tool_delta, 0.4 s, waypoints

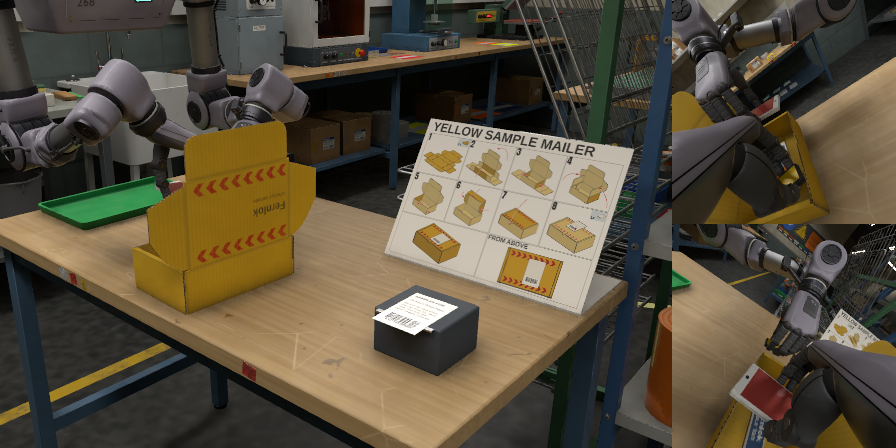R -276 359 1210, 2 100 2, 77 -3 64, 45, tips 14 13 124, 23 73 126, 5 73 126, -13 72 122, -32 67 109. L -208 397 1329, -2 100 -2, 56 3 83, 19, tips 16 -26 124, 22 -60 126, 5 -60 125, -12 -56 122, -30 -54 109. Base. Camera 1342, 0 33 94, 100 0 0

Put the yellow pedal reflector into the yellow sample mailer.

R501499500500500500485t502524496i499488498m500492497r500498499l500500500 L501499500500500500485t503477493i499513495m500508497r500500500l500500500 B540494498
